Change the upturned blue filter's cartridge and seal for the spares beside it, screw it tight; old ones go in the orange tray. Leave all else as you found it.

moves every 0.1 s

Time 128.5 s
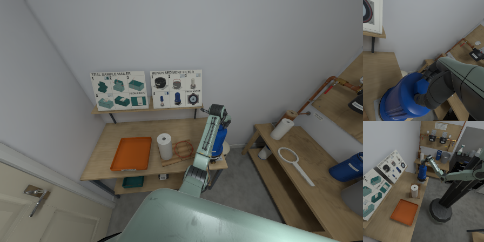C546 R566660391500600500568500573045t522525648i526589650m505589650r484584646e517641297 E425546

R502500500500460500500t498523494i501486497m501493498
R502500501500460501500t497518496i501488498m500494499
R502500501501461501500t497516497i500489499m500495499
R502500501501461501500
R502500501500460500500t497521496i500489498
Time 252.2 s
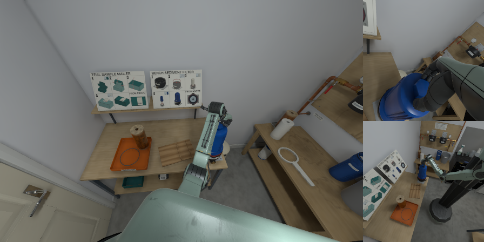C546 R567658392500600499572500569067t520514649i527599650m506600650r484599646e518640298 E425546

R500501500501461501500m500499500
R500501500501461501500m499499500
R500501500500461501500
R500501500500462501500t500501500i500499500r500499500
R500501500500461501500t499505500i500495500m500496500r500495500
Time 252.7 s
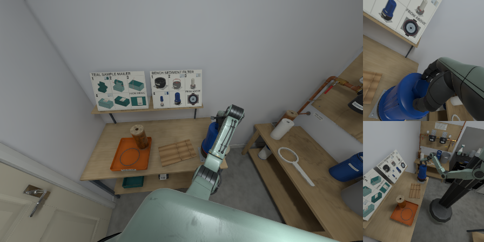C546 R567658392501600500507500600067t520513649i527599650m505599650r484599646e528637295 E425546

R500501500500460501500t499508500i500492500m500492500r500492500
R500501499500463501500t500510500i500489500m500490500r500490500
R500501499500472501500t500503500i500498500m500499500r500496500
R500501499500485501500t501518497i500492499m500498499r500498500
R500501500500502501500t501532492i500485497m501494498
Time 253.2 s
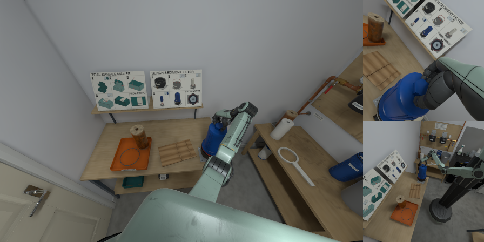C546 R567658391500600500452500588051t521521649i527591650m505592650r484590646e538626300 E425546

R500501501500517500500t502539489i500480496m501490498
R499501502500530500500t503536489m500493498
R499502503500538500500t504540487i499476494m500487497r500497500
R499502503500540500500t505539487r500494500
R500502503500539499500t505537489i499477495
